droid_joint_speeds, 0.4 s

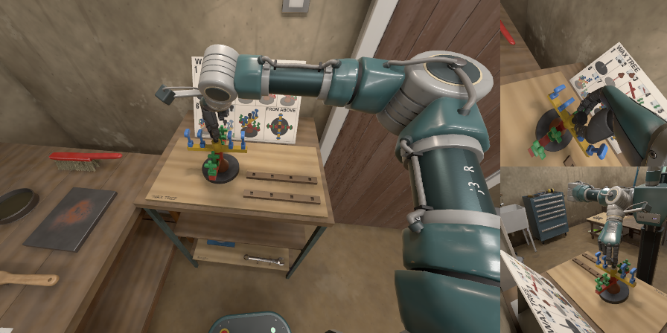R joints 105 24 -94 100 70 -71 65, 568 62 1040, 0 0 -100, 96 29 0, 21, tips 15 29 124, 24 64 126, 6 66 125, -10 40 58, -22 41 53. Torso joints 656. Camera 132 -8 1375, 66 -5 -75, -8 -100 0

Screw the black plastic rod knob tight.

[0.11, -0.59, -0.14, -0.48, 0.19, -1.09, 1.75, 0.93, 0.001, -0.004, 0.002, 0.001, 0.005, 0.001, 0.000, 0.000, 0.000, 0.001, 0.003, -0.002, -0.001, 0.003, -0.003, 0.001]
